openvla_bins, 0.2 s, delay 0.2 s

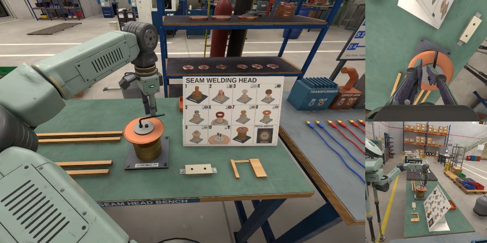R -112 -38 574, -1 76 65, 46 58 -68, 18. Base. Head -4 40. Camera 538, 0 -77 -64

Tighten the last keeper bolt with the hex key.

127 131 126 126 123 134 40 128 128 128 128 128
